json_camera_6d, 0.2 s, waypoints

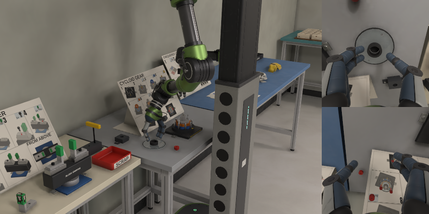R 138 -88 2336, -1 94 35, -32 32 -89, 81, tips 0 -50 145, 12 49 147, -12 48 147. L -34 142 1964, 0 94 34, -77 22 -61, 50, tips 0 34 145, 12 -33 147, -12 -33 147. Base. Camera 856, 0 -94 -35
{"right": {"position": [0.138, -0.088, 2.336], "rotation": [0.947, 0.118, -0.298, -0.320, 0.325, -0.890], "gripper": 0.081, "thumb": [0.000, -0.050, 0.145], "index": [0.012, 0.049, 0.147], "middle": [-0.012, 0.048, 0.147]}, "left": {"position": [-0.034, 0.142, 1.964], "rotation": [0.643, 0.265, -0.718, -0.766, 0.218, -0.605], "gripper": 0.050, "thumb": [0.000, 0.034, 0.145], "index": [0.012, -0.033, 0.147], "middle": [-0.012, -0.033, 0.147]}, "base": [0.000, 0.000, 0.000]}

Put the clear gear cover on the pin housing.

{"right": {"position": [0.138, -0.088, 2.335], "rotation": [0.948, 0.118, -0.295, -0.317, 0.327, -0.890], "gripper": 0.081, "thumb": [0.000, -0.050, 0.145], "index": [0.012, 0.048, 0.147], "middle": [-0.012, 0.049, 0.147]}, "left": {"position": [-0.034, 0.158, 1.970], "rotation": [0.648, 0.265, -0.714, -0.762, 0.220, -0.610], "gripper": 0.050, "thumb": [0.000, 0.034, 0.145], "index": [0.012, -0.033, 0.147], "middle": [-0.012, -0.033, 0.147]}, "base": [0.001, 0.000, 0.000]}
